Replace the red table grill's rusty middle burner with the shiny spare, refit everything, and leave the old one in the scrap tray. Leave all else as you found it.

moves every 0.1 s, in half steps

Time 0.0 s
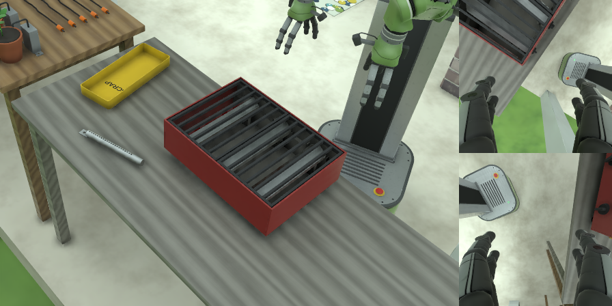C546 R573769632500600494430496429126t518426647i518574647m482574647r482426647e629734680 L608730533495600501522500598126t518574647i518426647m482426647r482574647e664690584

R502498502 L504498502
hold
Re496510496 Le500498498
hold
hold
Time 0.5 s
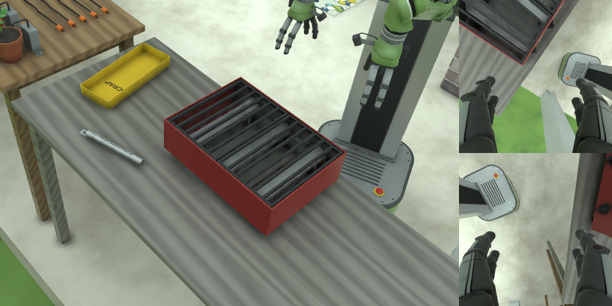C546 R573769632500600494430496429126t518426647i518574647m482574647r482426647e629736680 L608731533495600501522500598126t518574647i518426647m482426647r482574647e664690584

hold
hold
hold
B501499500
B506496500
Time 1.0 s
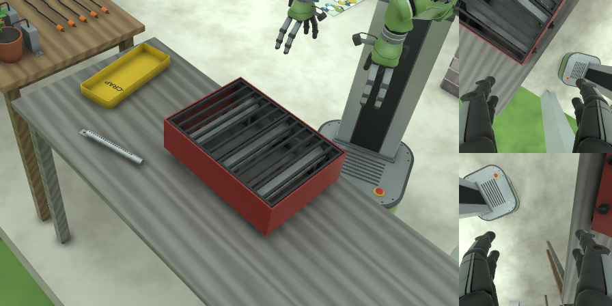C546 R573768632500600494430496429126t518426647i518574647m482574647r482426647e629736680 L608730533495600501522500598126t518574647i518426647m482426647r482574647e664690584

R502500500 B513492501
B521487502
B527482502
B534477502
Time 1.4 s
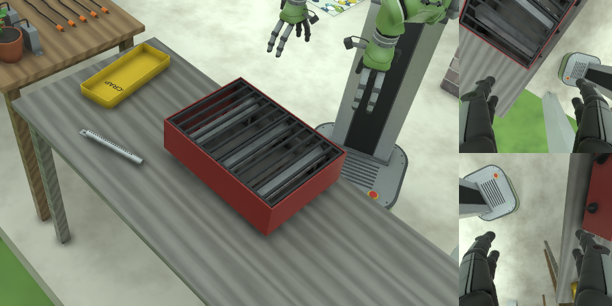C546 R564768625500600494430495429126t518426647i518574647m482574647r482426647e621736674 L600730526495600501522500598126t518574647i518426647m482426647r482574647e656689579

B539474503
B544471503
B548468503
L502498502 B552465503
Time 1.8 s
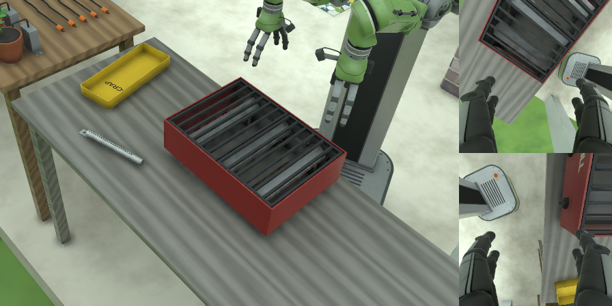C546 R547769614500600494430496428126t518426647i518574647m482574647r482426647e602736662 L583730515495600501521500598126t518574647i518426647m482426647r482574647e638689567

B554464504
B556464504
B556463504
B555464504
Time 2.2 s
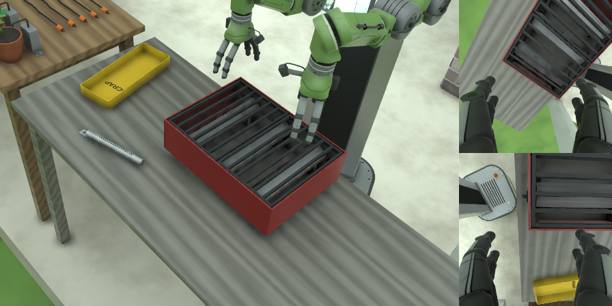C546 R520769594501600494431496427126t518426647i518574647m482574647r482426647e578736646 L558731496495600501520500598126t518574647i518426647m482426647r482574647e615689551

B554464504
B552466503
B548468503
B544471503
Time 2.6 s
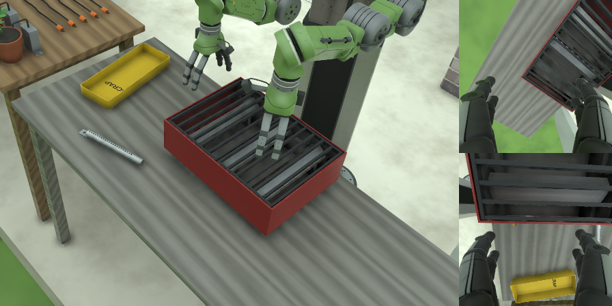C546 R499769579501600494432496427126t518426647i518574647m482574647r482426647e556736631 L537730481495600501519500598126t518574647i518426647m482426647r482574647e594690537

B539475503
B533478502
B527482502
B520487502
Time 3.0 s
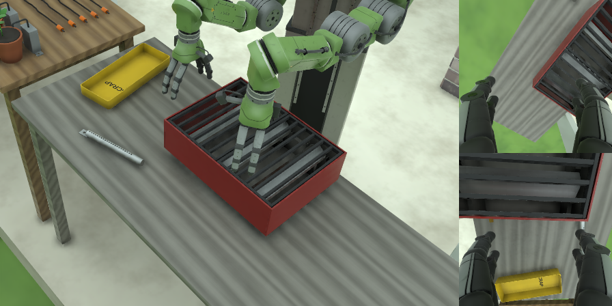C546 R486769569501600494433496426126t518426647i518574647m482574647r482426647e541736621 L525731471495600501518500598126t518574647i518426647m482426647r482574647e580690527

B513492501
B506496500
hold
hold
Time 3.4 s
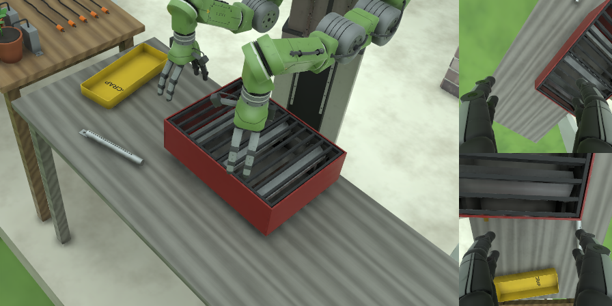C546 R484769568501600494433496426126t518426647i518574647m482574647r482426647e538736618 L523730470495600501518500598126t518574647i518426647m482426647r482574647e577690524

hold
hold
hold
hold
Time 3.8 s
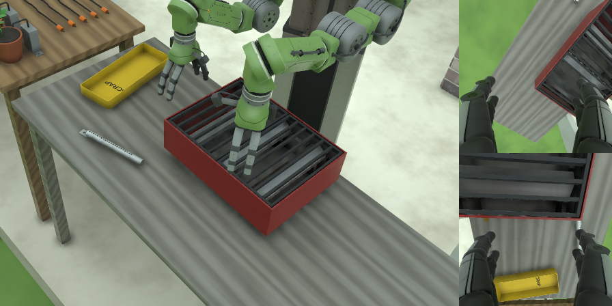C546 R484769567501600494433496426126t518426647i518574647m482574647r482426647e538736618 L523731470495600501518500598126t518574647i518426647m482426647r482574647e576689524

hold
hold
hold
R506498486498492502500t500504500i500496500m500496500r500504500 L504498508496508502500t500495500i500505500m500505500r500495500
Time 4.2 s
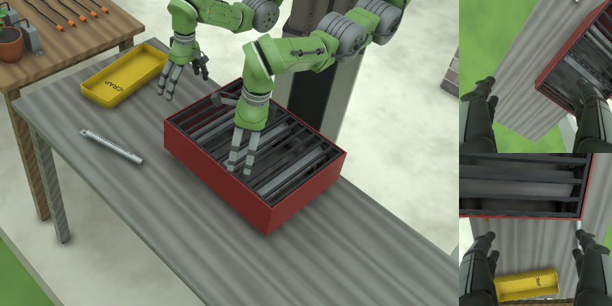C546 R484769568501600494433496426126t518426647i518574647m482574647r482426647e538736618 L523730470495600501518500598126t518574647i518426647m482426647r482574647e576689524

R509498466498480506500t500510500i500490500m500490500r500510500 L504502512490518502500t500490500i500510500m500510500r500490500
R512496440496466510500t500512500i500489500m500489500r500511500 L503506518482530503500t500488500i500512500m500512500r500488500
R515496418494454514500t500510500i500489500m500489500r500511500 L501508524474542505500t500490500i500511500m500511500r500489500
R517496403491446516500t500507500i500489500m500489500r500511500e473510467 L503510532466556507500t500493500i500511500m500511500r500489500
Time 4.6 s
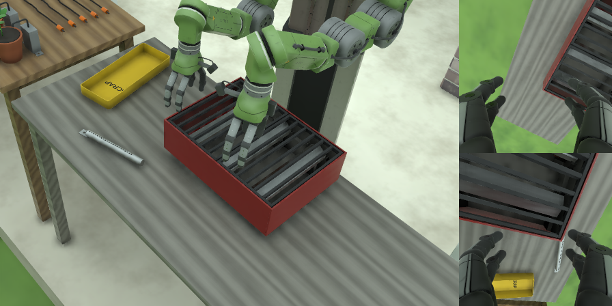C546 R486768553495599490457489410104t518440647i518560647m482560647r482440647e534738615 L523732474490599487543516589103t518560647i518440647m482440647r482560647e579697531

R518494397489440518500t500505500i500489500m500489500r500511500 L505510538460570509500t500495500i500511500m500511500r500489500
R503490400489430520500t500505500i500489500m500489500r500511500 L505512542454580510500t500495500i500504500m500504500r500496500
R485488411491420524500t500506500i500489500m500489500r500511500 L505514544450588510500t500494500i500504500m500504500r500496500
R470490439499416530500t500507500i500489500m500489500r500511500 L504518548450590504500t500499500i500501500m500501500r500499500
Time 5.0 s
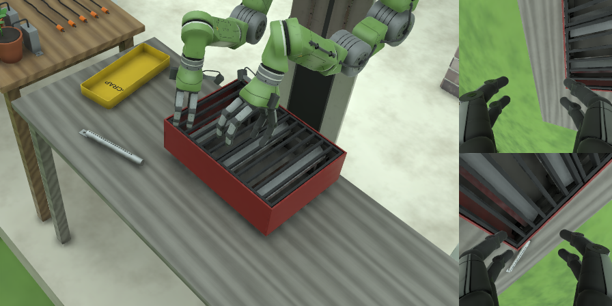C546 R485767532488597480511481402083t518447647i518546647m482546647r482454647e529739605 L523734482468588466581544538089t518553647i518448647m482448647r482552647e590716546

R459490467507414536500t500508500i500489500m500489500r500511500 L504518552454592496500t500495501i500517500m500517500r500483500
R448490488513412540500t500509500i500489500m500489500r500511500 L500518556457592483500t500501500i500501500m500501500r500499500
R438488502513412542500t500509500i500488500m500488500r500512500 L498518558459592471500t500498500i500503500m500503500r500497500
R434488510513412542500t500509500i500495500m500495500r500505500e500502506 L498520558459592465500t500498499i500494499m500494499r500506499e523500533
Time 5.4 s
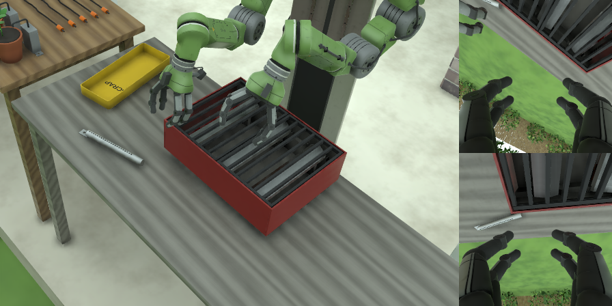C546 R472765529474593476571502430059t518458647i518533647m482533647r482467647e527738603 L522738494456583465588531463082t518552647i518454647m482454647r482546647e600725557

R433490516513414540500t500510500i500494500m500494500r500506500e501500516 L498518556459590465500e513496518
R437492518513412540500t500511500e502500512 L500518554457592465500e519500527
R441494520515412541500t500508498i500485496m500485496r500515496 L500518552457592467500i500499500m500499500r500501500
R445494522523414541500t500502499i500499499m500499499r500501499 L500518552457592469500
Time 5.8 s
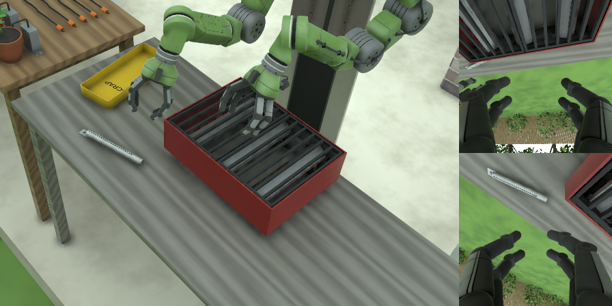C546 R460763532467588467594528481042t518469647i518527646m482527646r482473646e527739606 L521741504456584469553497416083t518549647i518451646m482451646r482549646e605725563

R447494526531416539500t500502500i500502500m500502500r500498500 L500516552457594471500
R453498528537418537500 L500516554457594471500
R461500531539418537500 L500514554455594470500
R467500535539420537500 L500514552455594472500
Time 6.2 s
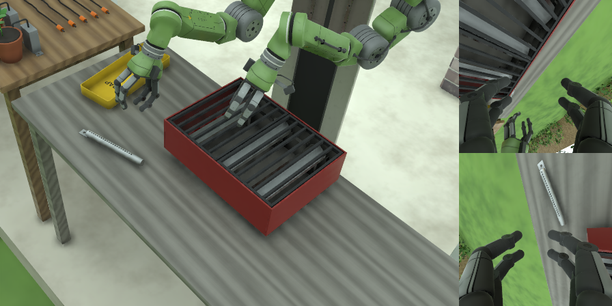C546 R448763538463587467569549553041t518471647i518528646m482528646r482472646e525737606 L521745516454585473475458412083t518549647i518451646m482451646r482549646e609726568

R469498539539418537500 L500514552455594474500
R475498539541418535500 L500514554455594476500
R479498535541418533500 L500514556455594476500
R481498533543418531500 L500516558455594476500
